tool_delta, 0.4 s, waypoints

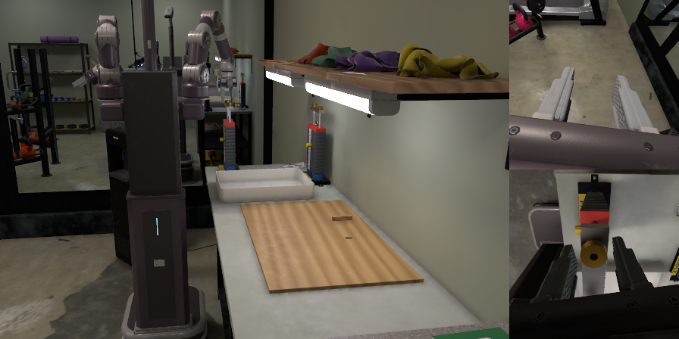R -146 272 2454, 0 100 -1, 94 0 34, 44. L -932 185 2401, -87 48 10, 13 2 99, 46. Base. Camera 662, 0 26 97, 100 0 0

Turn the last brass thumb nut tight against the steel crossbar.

R500499463 L500500500 B500500500
